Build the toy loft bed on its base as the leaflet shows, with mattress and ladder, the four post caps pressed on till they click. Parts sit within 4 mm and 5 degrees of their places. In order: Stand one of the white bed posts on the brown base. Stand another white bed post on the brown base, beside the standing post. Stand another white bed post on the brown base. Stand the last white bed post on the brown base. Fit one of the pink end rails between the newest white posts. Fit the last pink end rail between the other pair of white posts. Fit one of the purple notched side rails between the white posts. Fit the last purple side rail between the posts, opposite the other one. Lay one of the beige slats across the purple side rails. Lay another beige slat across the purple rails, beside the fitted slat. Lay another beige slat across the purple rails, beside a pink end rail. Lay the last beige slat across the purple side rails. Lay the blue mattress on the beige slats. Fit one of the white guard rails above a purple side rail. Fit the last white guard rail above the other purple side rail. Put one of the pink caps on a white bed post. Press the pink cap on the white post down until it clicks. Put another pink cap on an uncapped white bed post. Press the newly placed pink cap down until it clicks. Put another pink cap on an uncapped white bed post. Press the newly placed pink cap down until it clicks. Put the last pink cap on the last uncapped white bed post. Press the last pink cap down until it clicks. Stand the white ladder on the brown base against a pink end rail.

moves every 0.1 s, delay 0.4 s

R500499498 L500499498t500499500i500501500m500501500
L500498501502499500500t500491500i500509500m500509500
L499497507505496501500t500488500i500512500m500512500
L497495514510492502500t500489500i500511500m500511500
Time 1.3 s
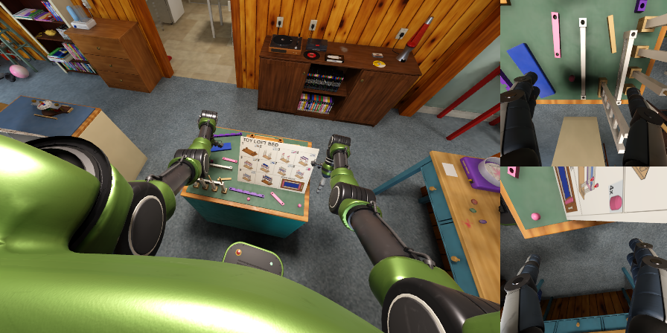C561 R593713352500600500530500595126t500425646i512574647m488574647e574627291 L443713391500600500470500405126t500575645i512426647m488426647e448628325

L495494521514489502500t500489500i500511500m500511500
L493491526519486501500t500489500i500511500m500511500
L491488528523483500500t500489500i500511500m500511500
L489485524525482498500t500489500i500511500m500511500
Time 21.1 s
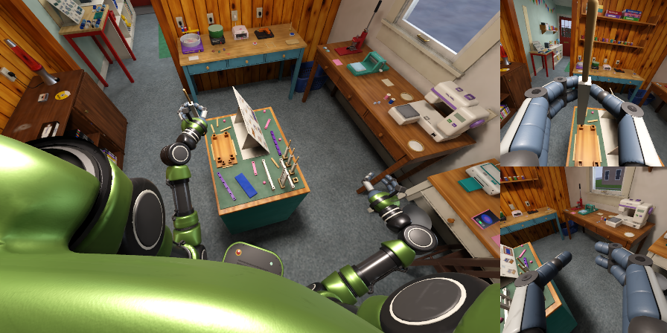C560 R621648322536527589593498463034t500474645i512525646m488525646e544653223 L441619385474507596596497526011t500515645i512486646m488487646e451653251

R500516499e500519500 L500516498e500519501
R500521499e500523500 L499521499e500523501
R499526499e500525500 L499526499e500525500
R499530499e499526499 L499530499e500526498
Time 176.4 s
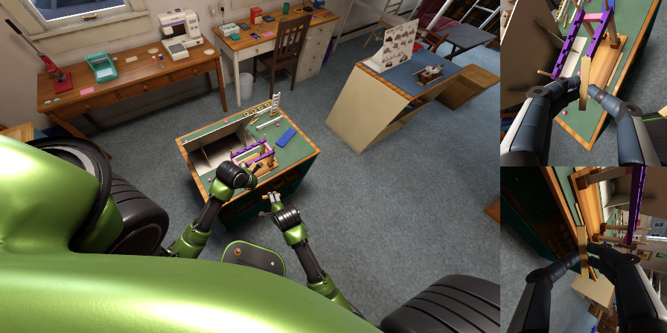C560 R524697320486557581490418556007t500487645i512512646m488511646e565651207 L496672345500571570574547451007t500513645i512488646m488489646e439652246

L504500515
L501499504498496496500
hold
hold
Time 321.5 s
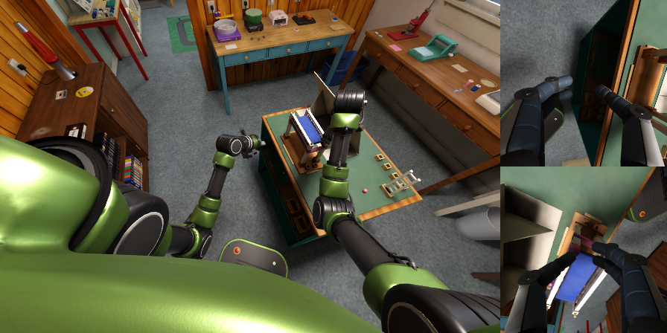C560 R583645370498600500432499427023t500480644i512520647m488520647e563635285 L503672370514593535589473536034t500526646i512475646m488475646e452654268

R510509509502500498500t500499500
R507513506502500498500t500501499
R504515503
R502512501t500501499
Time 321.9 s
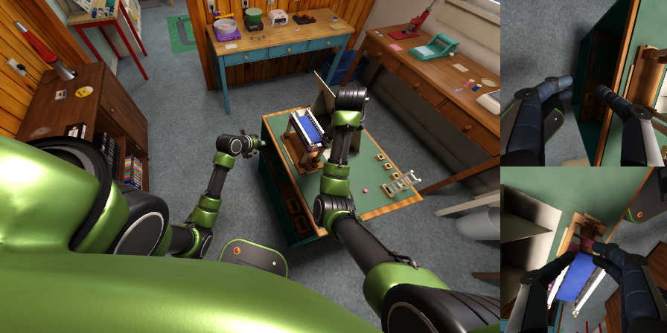C561 R583644370497600498432497427024t500479646i512520647m488520647e563634286 L503672369514593535589474536034t500526646i512475646m488475646e451654267

hold
hold
Rt500505500i500495500m500496500
Rt500506500i500494500m500495500
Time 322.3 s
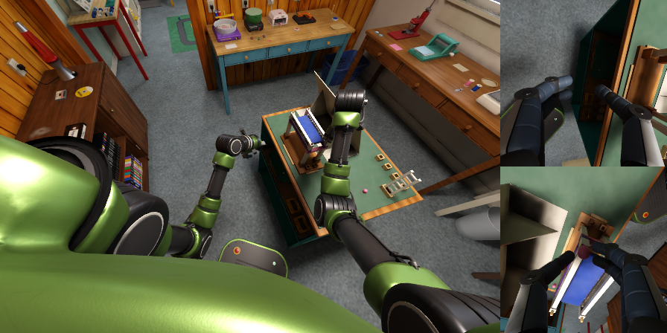C561 R586648373500600500432499427025t500478646i512520647m488520647e563634285 L503672369514593535589474536034t500526646i512475646m488475646e451654267

Rt500506500m500495500
Rt500506500i500494500m500495500
Rt500506500i500494500m500495500
Rt500501500i500499500m500495500
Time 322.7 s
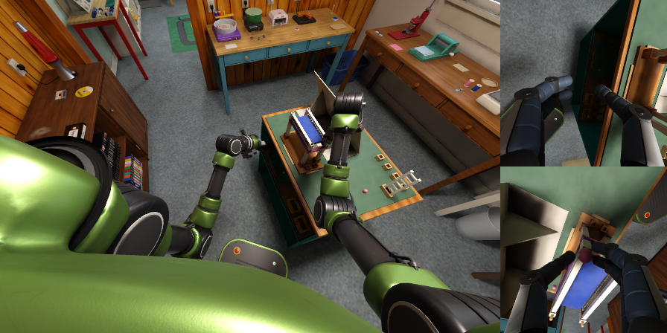C561 R587650373500600500432500427023t500480646i512519647m488520647e563635285 L503672369514593535589474536034t500526646i512475646m488475646e451654267

Rt500503499i500497499m500498499
Rt500507497i500495498m500496498
Rt500511495i500492497m500494497
Rt500508497i500494498m500495498
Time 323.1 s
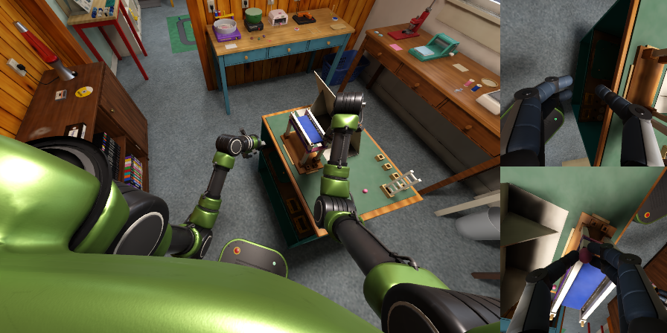C561 R587650373500600500432500427010t500486646i512513647m488514647e563635285 L503672369514593535589474536034t500526646i512475646m488475646e451654267

Ri500494497
hold
hold
R500496499
R500494499
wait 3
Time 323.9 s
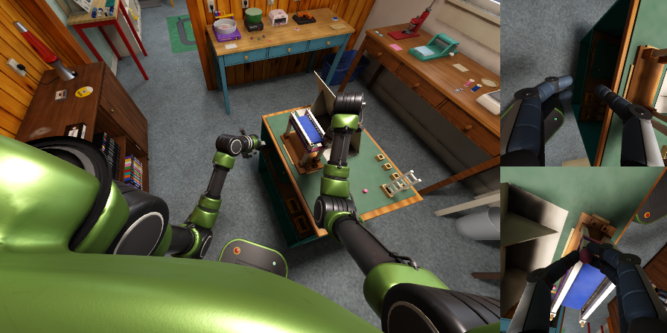C561 R587650373500600500432500427008t500487646i512513647m488513647e563635285 L503672369514593535589474536034t500526646i512475646m488475646e451654267

hold
hold
R499501499
R499503499t500505498i500496499m500496499
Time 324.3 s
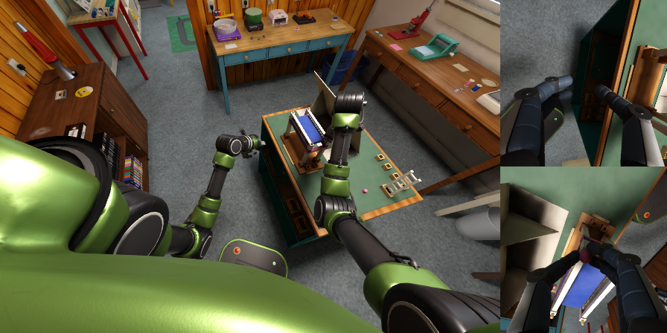C561 R587649373500600500432500427008t500487646i512513646m488513647e563635285 L503672369514593535589474536034t500526646i512475646m488475646e451654267

Rt500502500i500499500m500499500
R500502499t500499500i500501500m500501500
Rt500498500i500502500m500502500
Rt500497500i500503500m500503500
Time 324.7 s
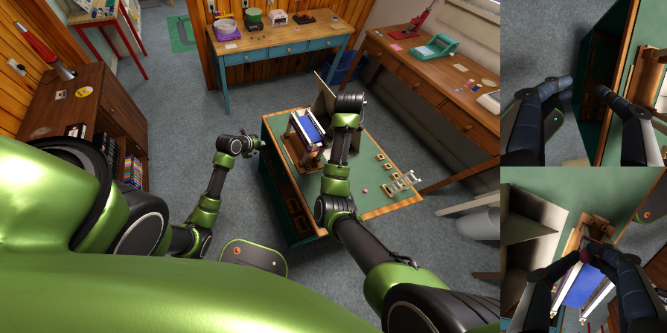C561 R587649373500600500432500427008t500487646i512512646m488513647e563634285 L503672369514593535589474536034t500526646i512475646m488475646e451654267

Rt500496500i500504500m500504500
Rt500493500i500507500m500506500
Ri500505500m500504500
Ri500503500
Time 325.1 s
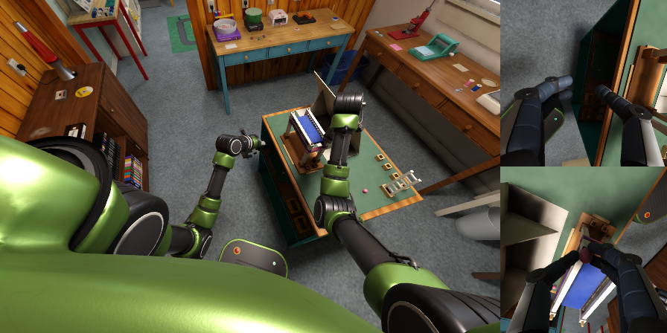C561 R587650373500600500432500427012t500485646i512514647m488515647e563635285 L503672369514593535589474536034t500526646i512475646m488475646e451654267

hold
hold
hold
R500488499
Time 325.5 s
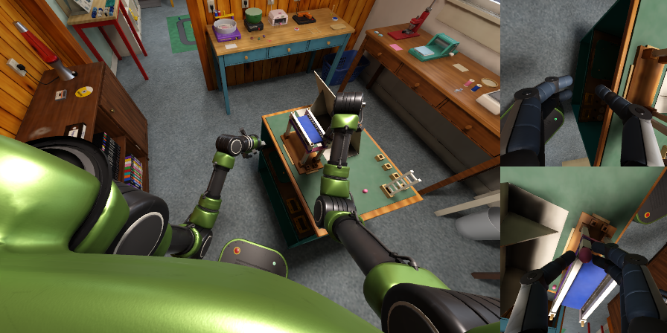C561 R587650373500600500432500427025t500478646i512521647m488520647e563635285 L503672369514593535589474536034t500526646i512475646m488475646e451654267

R502477498t500497500i500503500m500503500
R506471495501502500500t500496500i500504500m500504500
R511474489501506500500
R521486480502512500500
R530498471503517501500
R538513463503520501500
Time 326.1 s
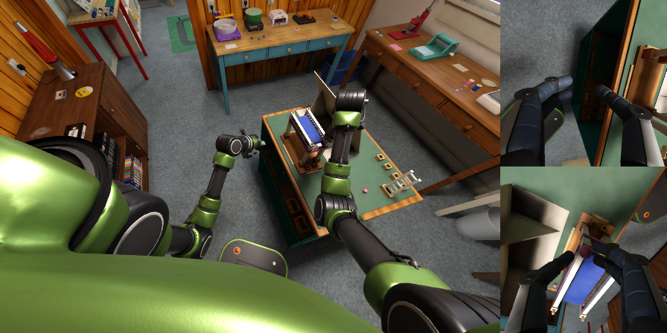C561 R587646373500600500432500427028t500477646i512522647m488522647e563634286 L503672369514593535589474536034t500526646i512475646m488475646e451654267

R543522460502521501500
R546529460501519500500
R547533462499516500500
R546538465497512499500
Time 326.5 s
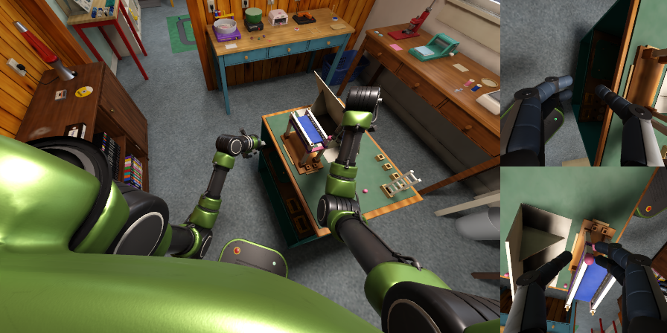C561 R594642366499600503422501437033t500474646i512525647m488524647e566634285 L503672369514593535589474536034t500526646i512475646m488475646e451654267

R546541468496508499500
R545543469496506499500
R545543468497505499500
R544543467498506499500
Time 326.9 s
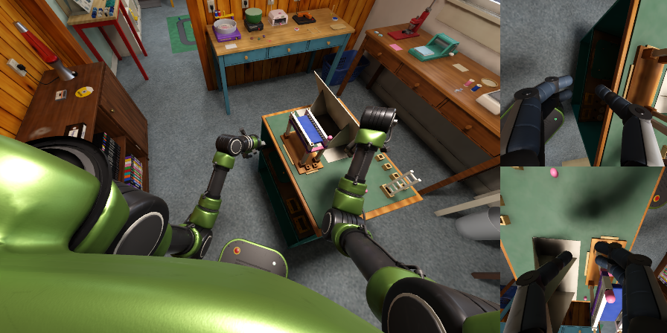C561 R610652354499600504411501455033t500474646i512525647m488525647e570640275 L503672369514593535589474536034t500526646i512475646m488475646e451654267

R543543467499506500500
R540544468500507500500
R536544471501506500500
R527539477501505499500
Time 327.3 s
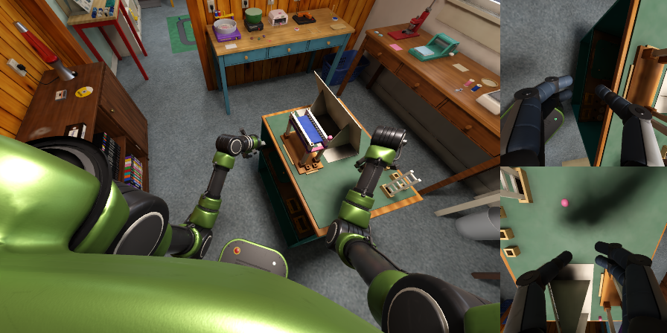C561 R625666343500600499407500462033t500474646i512525647m488525647e573644267 L503672369514593535589474536034t500526646i512475646m488475646e451654267

R517532485501503499500
R508520492501502499500
hold
hold
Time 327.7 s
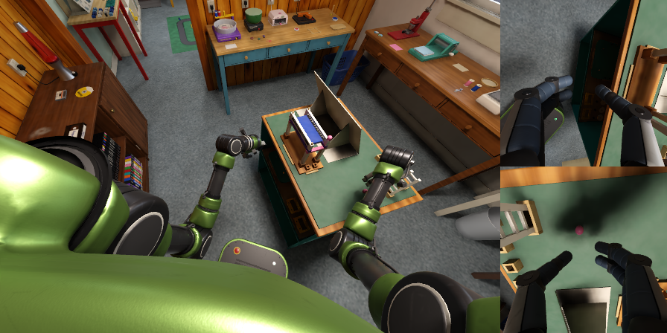C561 R639682333499600499405499469033t500474646i512525647m488525647e575646259 L503672369514593535589474536034t500526646i512475646m488475646e451654267

hold
hold
hold
hold
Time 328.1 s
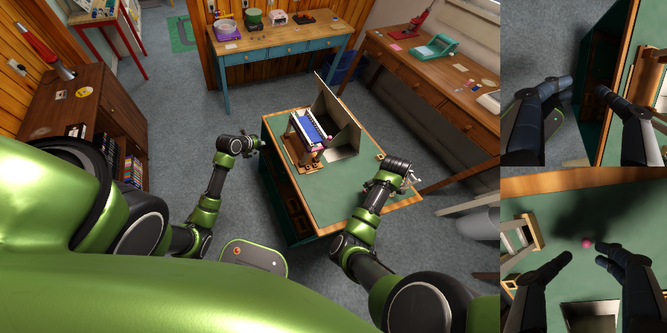C561 R642689330500600500404500471033t500474646i512525647m488525647e575647257 L503672369513593535589474536034t500526646i512475646m488475646e451654267

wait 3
R499498500
hold
hold
R499508499t500503499i500498499m500497499
R498516499t500506498i500495498m500495498
R497524499t500502499i500498499m500498499
R497525500500499500500t500504499i500497499m500497499
R498523499t500507498i500495499m500495499
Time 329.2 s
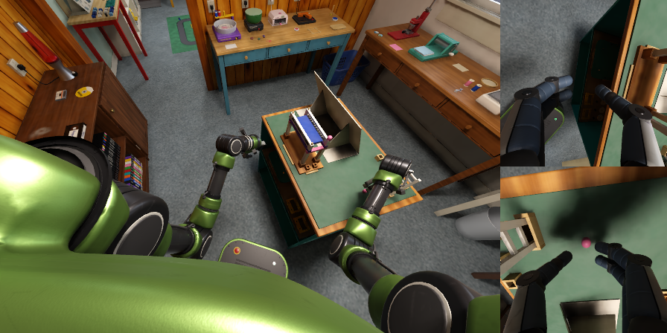C561 R642688330500600500404500471033t500474646i512525647m488525647e575647257 L503672369513593535589474536034t500526646i512475646m488475646e451654267

R499520499t500508498i500494499m500494499
R499513499t500498501i500500501m500501501
hold
Rt500495502
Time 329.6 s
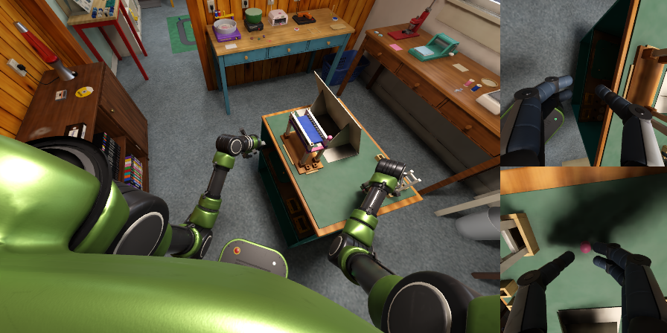C561 R642695331500600500404500471026t500478645i512521646m488521646e574648256 L503672369513593535589474536034t500526646i512475646m488475646e451654267

hold
hold
Rt500504500i500496500m500496500
hold
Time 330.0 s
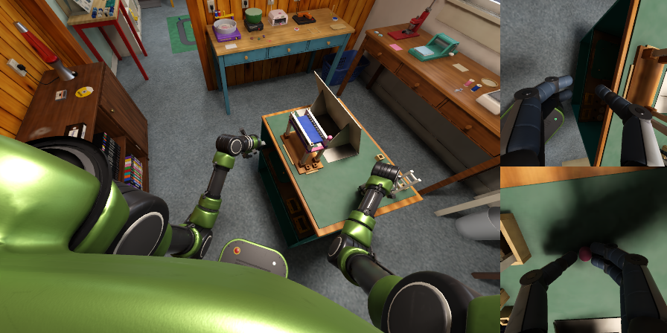C561 R641700330500600500404500471021t500481644i512519646m488519646e574648255 L503672369513593535589474536034t500526646i512475646m488475646e451654267

Rt500505500i500496500m500496500
Rt500504500i500496500m500496500
Rt500504500i500496500m500496500
Rt500504500i500496500m500496500
Rt500499500i500501500m500495500
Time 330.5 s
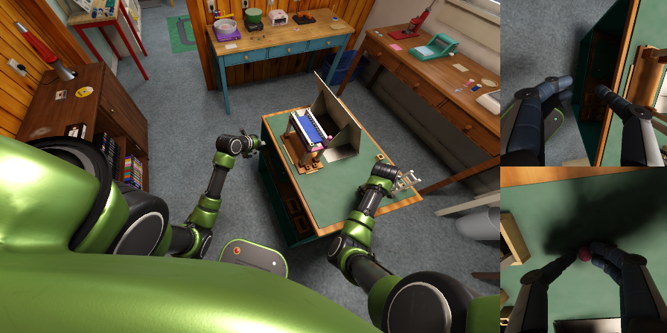C561 R641701331500600500404500471019t500482645i512517646m488518646e574648255 L503672369513593535589474536034t500526646i512475646m488475646e451654267

Rt500502499i500499499m500499499
Rt500506497i500496498m500497498
Rt500508497i500495498
R500494499m500496499
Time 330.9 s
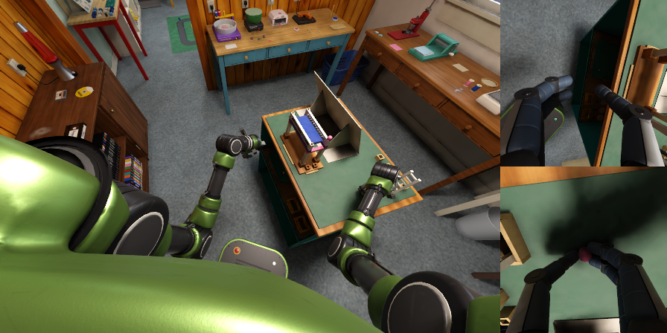C561 R641701331500600500404500471012t500485646i512514647m488514647e574648255 L503672369513593535589474536034t500526646i512475646m488475646e451654267

R499485499i500495499
R499478499
R499475499500501500500i500494498m500495498
R499479499
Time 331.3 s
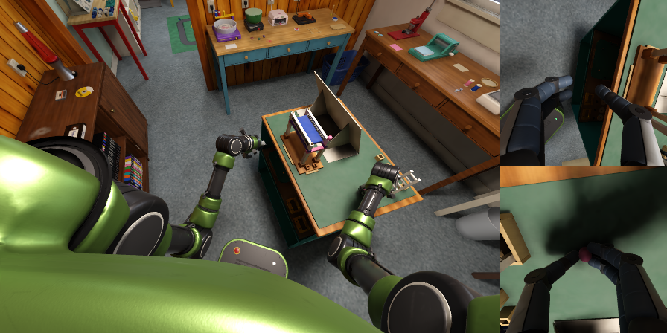C561 R641701331500600500404500471010t500486645i512514646m488513646e574648255 L503672369513593535589474536034t500526646i512475646m488475646e451654267

hold
Ri500494498
hold
Rt500506498
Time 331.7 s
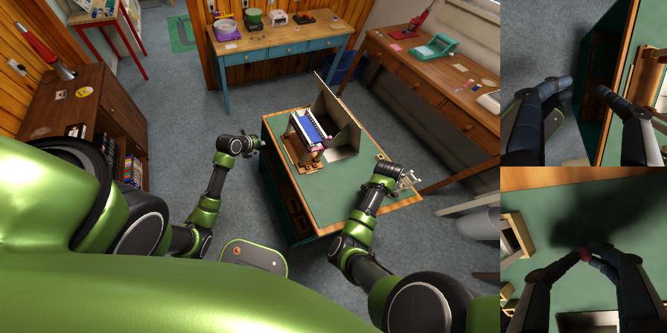C561 R641695330500600500404500471009t500487645i512514647m488513646e574648255 L503672369513593535589474536034t500526646i512475646m488475646e451654267

Ri500493498
Rm500495498
Rt500507497
hold
Ri500493497
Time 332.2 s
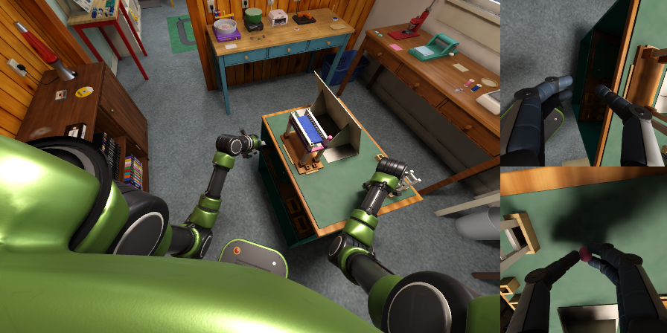C561 R641692330500600500404500472009t500487645i512514646m488513646e574648256 L503672369513593535589474536034t500526646i512475646m488475646e451654267

Rm500494498
hold
R499497500
R496488502500499500500
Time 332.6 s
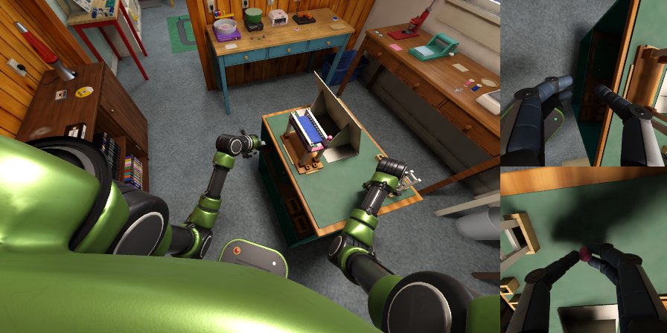C561 R641692330500600500404500472009t500487644i512514647m488513646e574648256 L503672369513593535589474536034t500526646i512475646m488475646e451654267

R491477505500498500500
R478467510500495500500
R465461516500493500500
R454460521500491500500
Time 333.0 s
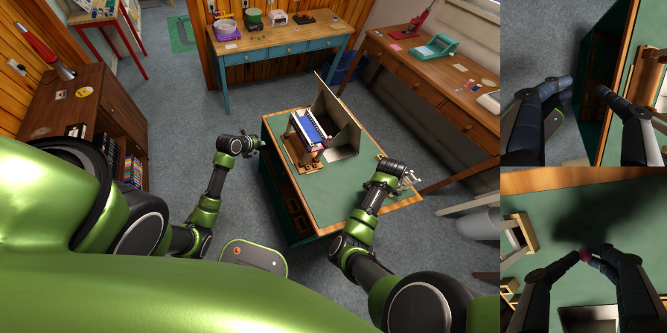C561 R641692330500600500404500472009t500487644i512513646m488512646e574648256 L503672369513593535589474536034t500526646i512475646m488475646e451654267

R449461524500490501500
R447463525500489501500
R446464525499489501500
R446464524499489501500
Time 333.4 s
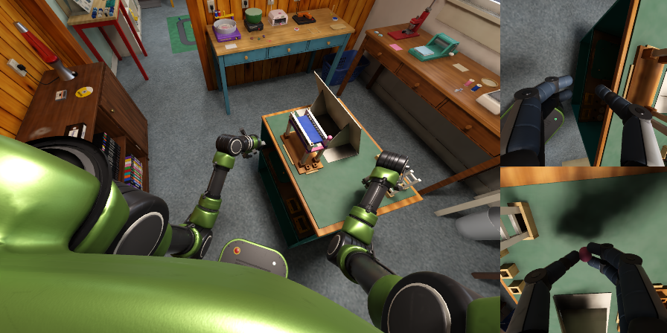C561 R635683334500600500406500467009t500487644i512513646m488512646e573648257 L503672369513593535590474536034t500526646i512475646m488475646e451654267

R446464524499489501500
R446463525500489501500
R446464525500489501500
R446463525500489501500
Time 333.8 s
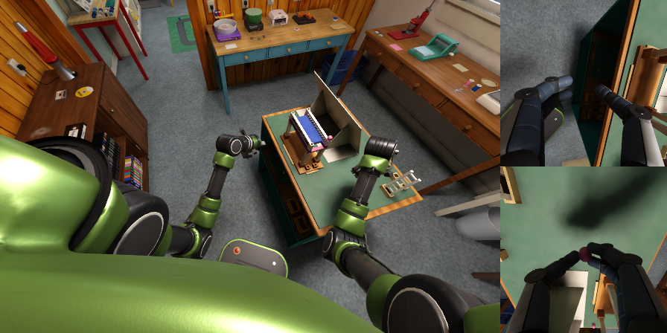C561 R618670342500600500410500456009t500487644i512513646m488512646e569647261 L503672369513593535589474536034t500526646i512475646m488475646e451654267

R446464525500489501500
R446464525500489501500
R447464525500489501500
R449468523500489500500
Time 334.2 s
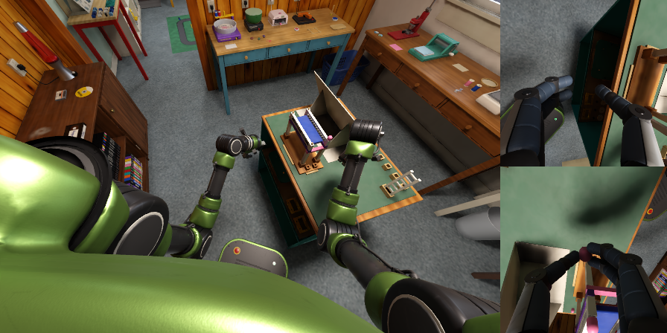C561 R600658351500600499417499445009t500487644i512513646m488512646e565644269 L503672369513593535589474536034t500526646i512475646m488475646e451654267

R453474522500490500500
R462487516500492501500
R474499511500495501500
R486504506
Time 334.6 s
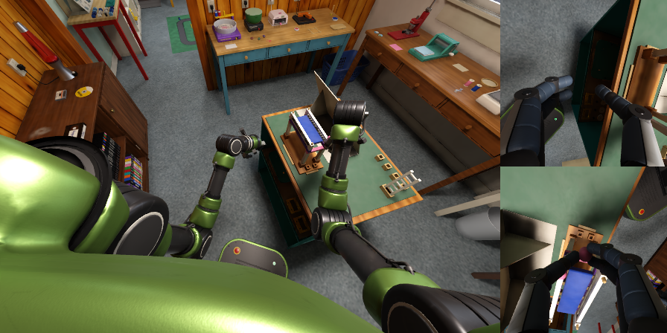C561 R582646359499600499425499434009t500487644i512513646m488512646e560640278 L503672369513593535589474536034t500526646i512475646m488475646e451654267

R494503502
hold
hold
hold
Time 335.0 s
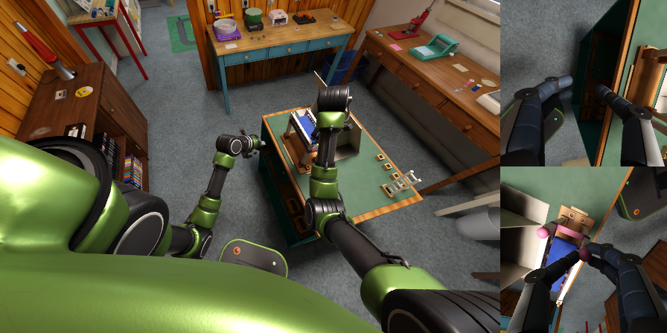C561 R568640366499600499431498427009t500487644i512513646m488512646e556636284 L503672369514593535589474536034t500526646i512475646m488475646e451654267

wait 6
R500500498
Rt500507498i500492497
hold
hold
R501504499500499500500
R501509499
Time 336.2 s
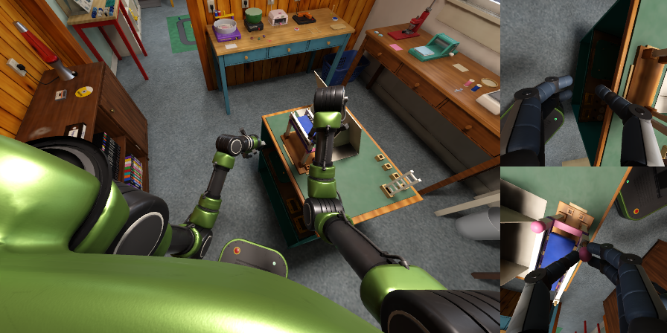C561 R567641367499600499432498427009t500487644i512513646m488512646e555636284 L503672369514593535589474536034t500526646i512475646m488475646e451654267

R501513499
R500513499
R500511499
R500510499
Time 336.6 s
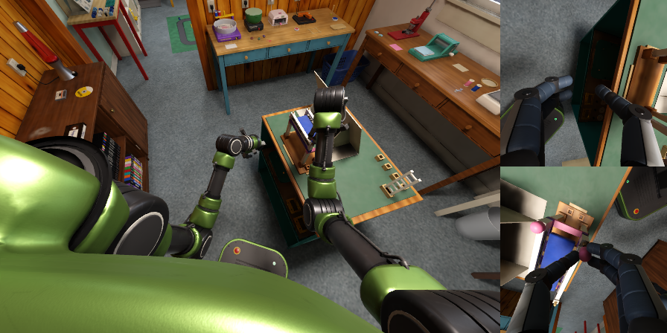C561 R567642367499600499432498427009t500486645i512513646m488512646e555636284 L503672369514593535589474536034t500526646i512475646m488475646e451654267

R500508498
R500507499
R500504499
R500502499
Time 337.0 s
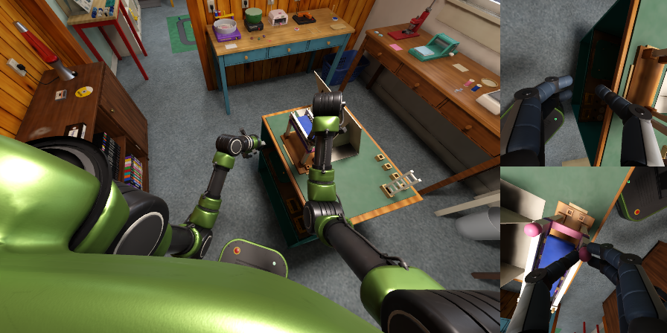C561 R567646367499600498433498426009t500486645i512513646m488512646e555637282 L503672369514593535589474536034t500526646i512475646m488475646e451654267

hold
hold
hold
hold
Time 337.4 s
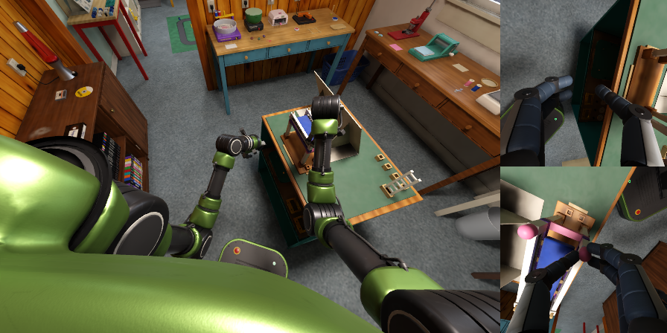C561 R567649367499600499433498426009t500486645i512513646m488512646e555638281 L503672369514593535589474536034t500526646i512475646m488475646e451654267

hold
Rt500504498i500496498m500498499
Rt500501500i500499500m500499500
Rt500498500i500502500m500502500
Rt500497500i500503500m500503500
Rt500496500i500504500m500504500
Rt500495500i500505500m500506500
hold
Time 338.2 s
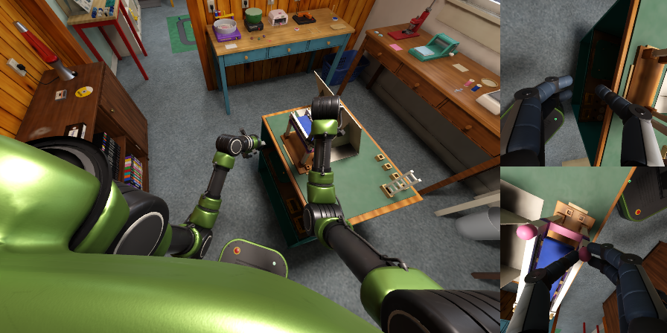C561 R567649367499600499433498426010t500485645i512514646m488513646e555638281 L503672369514593535589474536034t500526646i512475646m488475646e451654267

Rt500497500
hold
hold
hold
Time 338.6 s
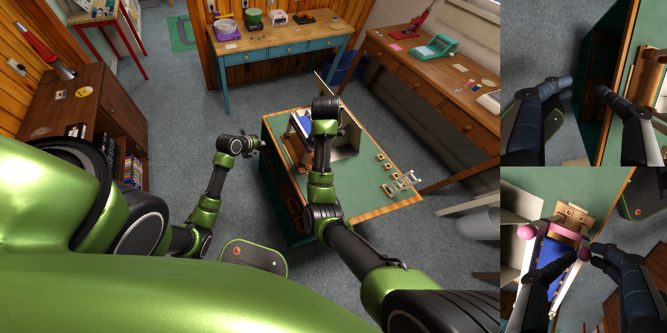C561 R567649367499600499433498426020t500481645i512518646m488518646e555638281 L503672369514593535589474536034t500526646i512475646m488475646e451654267

hold
R497490496499500501500
R494483493498500502500
R490482488497500503500
R487489485497500503500
R490499487497500502500
R494507492
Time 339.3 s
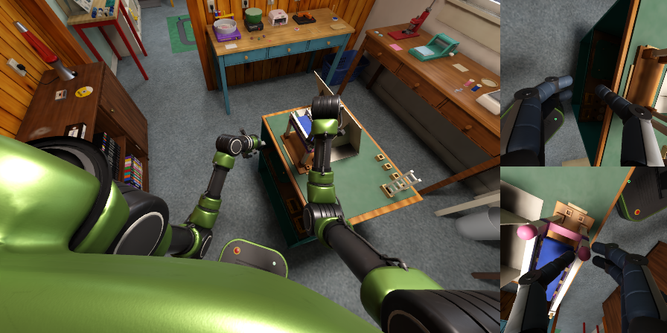C561 R566648366498600498433497426024t500479645i512520646m488520646e555638281 L503672369514593535589474536034t500526646i512475646m488475646e451654267

R498512497499500501500
R499515498
R499515498
Rt500499502
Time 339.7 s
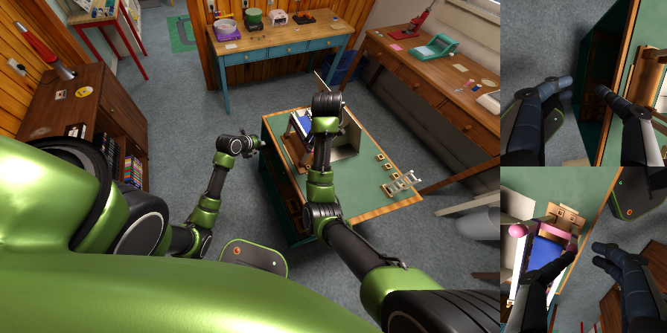C561 R563644362496600495433493426024t500479645i512520646m488520646e554638282 L503672369514593535589474536034t500526646i512475646m488475646e451654267

R499511498t500499502
hold
hold
R499501498
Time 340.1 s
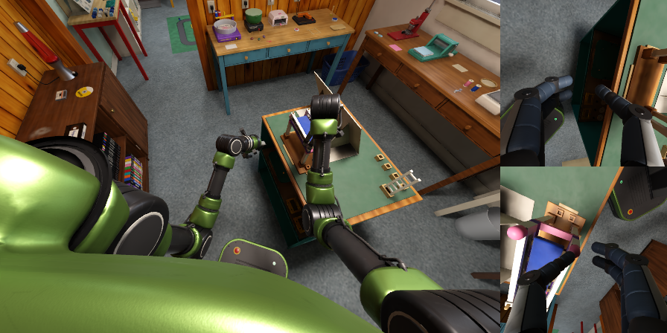C560 R563647363496600496433494426023t500479644i512520646m488520646e554638281 L503672369514593535589474536034t500526646i512475646m488475646e451654268

R500495499t500497503
R503493503499500500500
R507494507501500499500
R510501509502500498500
R510508509503500498500t500500499
